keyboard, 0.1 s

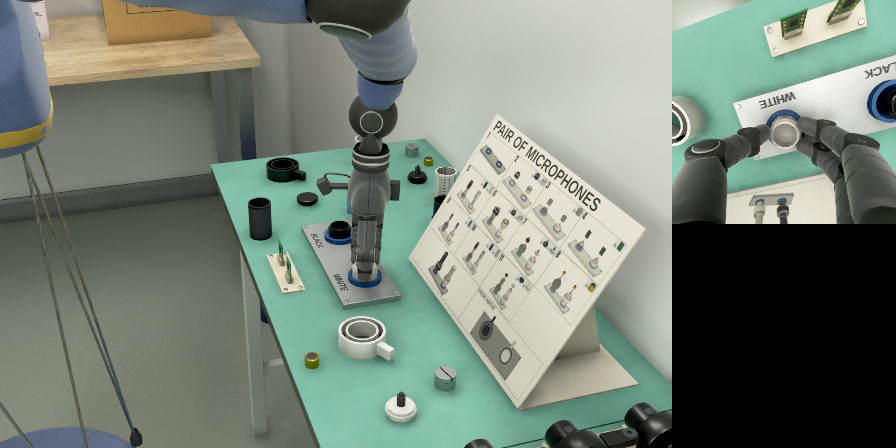R 47 732 1197, -4 100 -4, 6 4 100, 33, tips 0 -29 177, 15 27 178, -15 27 178. Base. Camera 1576, 0 48 88, 100 0 0

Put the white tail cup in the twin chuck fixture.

> x15 thumb 0 -5 2 index 0 3 1 middle 0 3 1
